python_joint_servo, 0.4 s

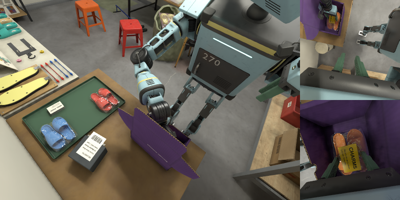R joints 79 18 -74 83 65 -81 -30, 501 -26 828, 1 20 -98, 100 1 1, 69. L joints 114 46 -51 130 121 -109 4, 301 175 1194, 1 -17 -99, -100 -1 -1, 30. Torso joints 461. Base. Camera 776 40 1498, -50 -30 -81, -64 75 12
right.servo_j([1.370, 0.306, -1.288, 1.454, 1.140, -1.418, -0.518])
right.gripper.move(0.069)
left.servo_j([1.993, 0.798, -0.892, 2.267, 2.115, -1.899, 0.066])
left.gripper.move(0.030)
torso.move(0.461)
base.move(0.000, 0.000, 0.000)

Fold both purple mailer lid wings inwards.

right.servo_j([1.408, 0.322, -1.266, 1.523, 1.170, -1.478, -0.473])
left.servo_j([2.003, 0.836, -1.020, 2.203, 2.023, -1.828, -0.072])
